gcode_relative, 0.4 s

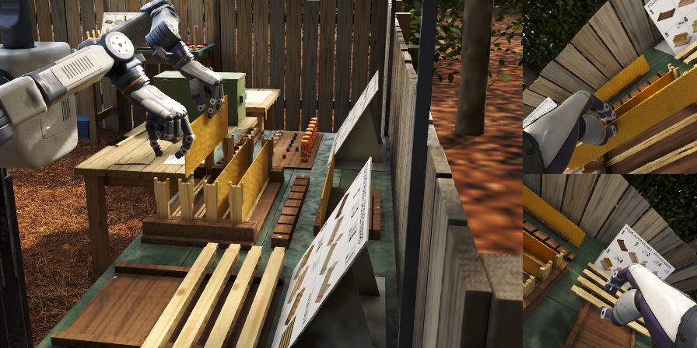R 478 -200 253, 0 0 -100, 100 0 0, 29, tips 15 24 125, 24 69 126, 6 68 125, -10 40 66, -21 39 59. L 460 183 250, 7 2 -100, -100 0 -7, 0, tips 16 -39 124, 25 -51 125, 9 -51 126, -10 -40 61, -21 -38 54. Base. Camera 887 -1402 603, -17 94 -30, 98 18 0

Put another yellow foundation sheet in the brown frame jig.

T1 G91 G1 X0.0 Y0.0 Z0.0 A0.0 B0.0 C0.0 S29.2
T2 G91 G1 X0.3 Y0.4 Z-14.9 A-0.1 B-0.3 C0.0 S0.0
